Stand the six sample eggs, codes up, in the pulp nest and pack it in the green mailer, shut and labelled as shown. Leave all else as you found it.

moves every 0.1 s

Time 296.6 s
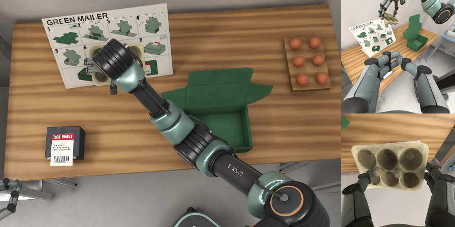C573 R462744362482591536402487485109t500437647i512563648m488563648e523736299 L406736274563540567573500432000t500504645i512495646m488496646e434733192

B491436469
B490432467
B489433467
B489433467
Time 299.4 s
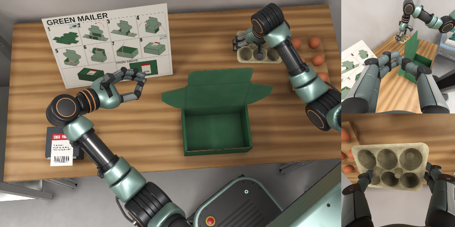C573 R575791396507599514400507499109t500437647i512563648m488563648e617754325 L481736344576541551556500417000t500504645i512495646m488496646e489733257

R507554492491498495500
R503554496491498495500
R501553498493498495500
R500540499496498497500
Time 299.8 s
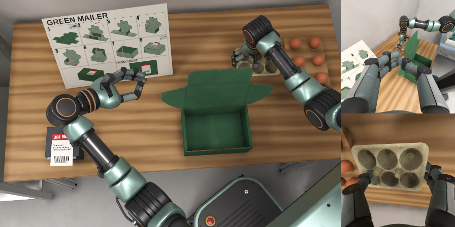C573 R577814394514599502401514495109t500437647i512563648m488563648e614753326 L481736344576541551556500417000t500504645i512495646m488496646e489733257

R501527499
R501513499
R501507498t500512502i500491502m500491502
R500502499t500504501i500497501m500497501
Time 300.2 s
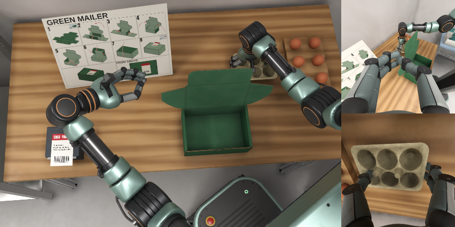C573 R577822393515599501401515493109t500437646i512563648m488563648e612752327 L481736344576541551556500417000t500504645i512495646m488496646e489733257

R499501499t500499500i500501500m500501500
R499501499t500498500i500502500m500502500
R498501499t500498500i500503500m500503500
Rt500497500i500504500m500504500
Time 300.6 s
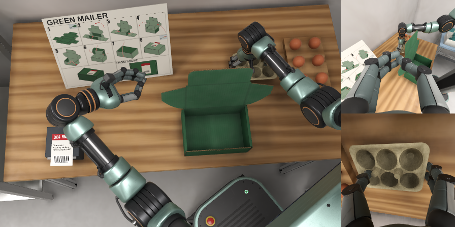C573 R576823393516599501401516493115t500433646i512566648m488566648e612752328 L481736344576541551556500417000t500504645i512495646m488496646e489733257

R500497499t500494501i500506500m500506500
R501488499t500494500
R501479499i500503499m500503499
R501473499t500499499
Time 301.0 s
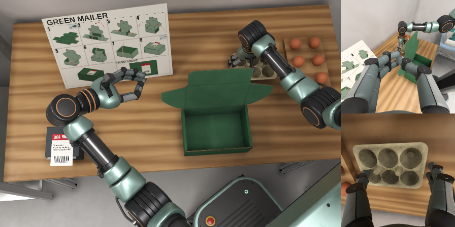C573 R576819393515599501401515493126t500427646i512572647m488572647e612752327 L481736344576541551556500417000t500504645i512495646m488496646e489733257

R504471499500499500500
R518471501498492502500
R533474503496484504500t500504500i500497500m500496500
R547483505496479505500t500512500i500488500m500488500
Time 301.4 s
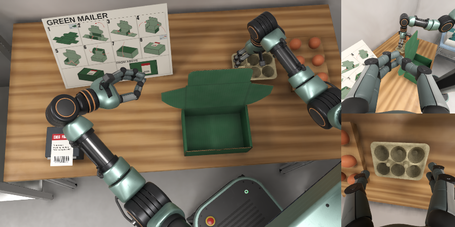C573 R582808394512599500402512482126t500428646i512571647m488571647e620754328 L480736344576540551556500417000t500504645i512495646m488496646e489733257

R553493505497478506500t500512500m500488500
R555499504498479505500t500509499i500490499m500489499
R554499504499479504500t500506499i500490499m500489499
R553499505499478504500t500505500i500489500m500488500
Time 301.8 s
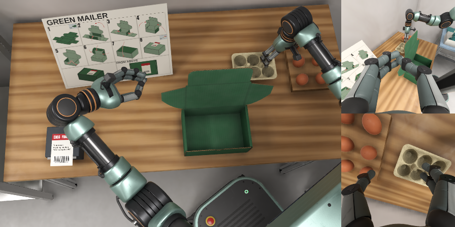C573 R604806396505600500412505453098t500441645i512557647m488556646e644753329 L481736344576541551556500417000t500504645i512495646m488496646e489733257

R553501505499478504500t500506500i500488500m500487500
R550507504499478503500t500507500i500487500m500487500
R545512503500480502500t500508500i500488500m500489500
R528510502500487502500t500508500i500495500m500495500
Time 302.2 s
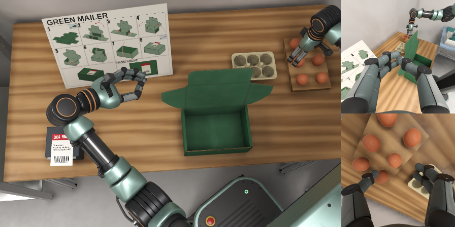C573 R625809398501600500431500428076t500448646i512542646m488541646e665746330 L481736344576541551556500417000t500504645i512495646m488496646e489733257

Rt500509500i500495500m500496500
R500499499t500509500m500498500
Rt500499500i500499500m500499500
Rt500503500i500494500m500495500
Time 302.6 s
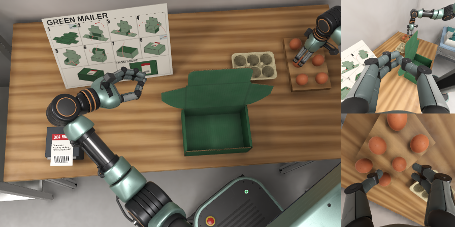C573 R627810399500600500434499425063t500457646i512538647m488538646e667745330 L481736344576541551556500417000t500504645i512495646m488496646e489733257

Rt500503500i500499500m500499500
Rt500505500
R500499498t500502500i500499500m500501500
Rt500503500i500501500m500501500
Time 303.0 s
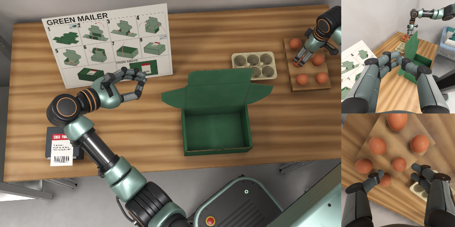C573 R627810399500600500434499425059t500460646i512536647m488536646e667745330 L481736344576541551556500417000t500504645i512495646m488496646e489733257

Rt500502500
Ri500501500
hold
R500508499
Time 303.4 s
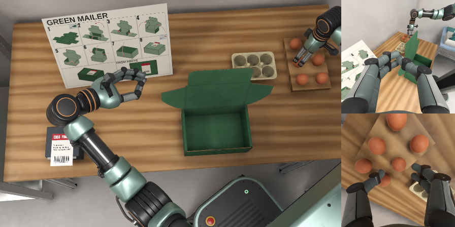C573 R627810399500600500434500425058t500462646i512537647m488536646e667745329 L481736344576541551556500417000t500504645i512495646m488496646e489733257

R500523499
R500531498
R500528499
R500518499
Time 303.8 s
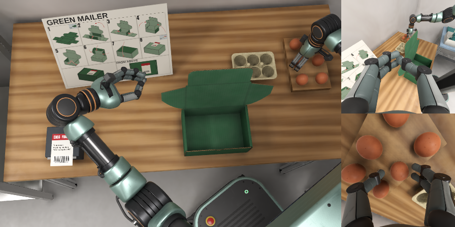C573 R627822399500600499434499425058t500462646i512537647m488536646e662748328 L481736344576541551556500417000t500504645i512495646m488496646e489733257

R500507499
hold
R500499498
Rt500508500i500492500m500492500
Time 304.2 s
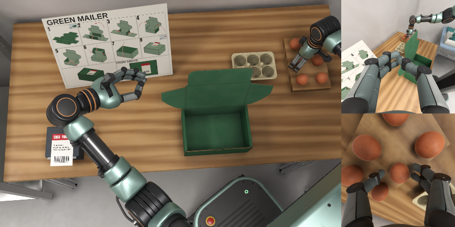C573 R627823398500600500434499425057t500462646i512537647m488536646e661749328 L481736344576541551556500417000t500504645i512495646m488496646e489733257

R500499499t500512500i500488500m500488500
Rt500512500i500488500m500488500
Rt500503500i500498500m500498500
Rt500503498i500498499m500497499
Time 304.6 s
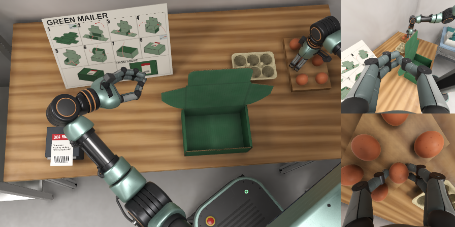C573 R627823398500600499434499425039t500472646i512528647m488529647e661749328 L481736344576541551556500417000t500504645i512495646m488496646e489733257

Rt500503498i500497499m500496499
R501495499t500507498i500494499m500493499
R501488499t500506499
R499474499500503500500
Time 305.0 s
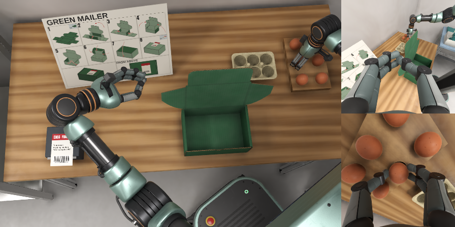C573 R627821398500600500434500425036t500473645i512526646m488527647e662748328 L481736344576541551556500417000t500504645i512495646m488496646e489733257

R497457498500510500500i500496499
R487452495500515500500
R470462491500516500500
R454477487500516500500
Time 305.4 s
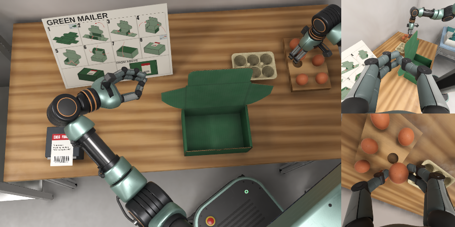C573 R621805397500600500422500438036t500473645i512526646m488527647e664746330 L481736344576541551556500417000t500504645i512495646m488496646e489733257

R445489486500516500500
R443496485500516500500
R443499485500516500500
R446504485500516500500
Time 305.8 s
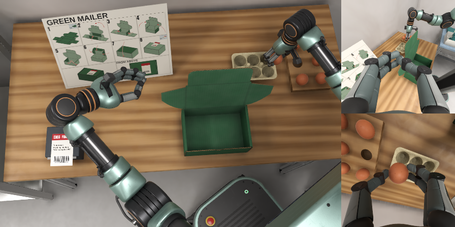C573 R598803392500600500410500457036t500473645i512526646m488527647e644754326 L481736344576541551556500417000t500504645i512495646m488496646e489733257

R451512486500516500500
R464514489500513500500
R482507494
hold
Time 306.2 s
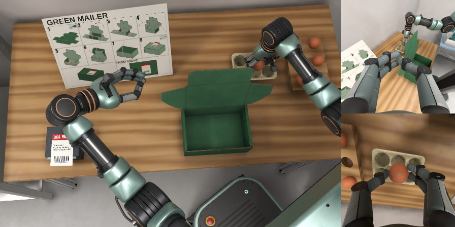C573 R583807387500600500404500474036t500473645i512526646m488527647e629757322 L480736344576541551556500417000t500504645i512495646m488496646e489733257

hold
hold
hold
R501509499
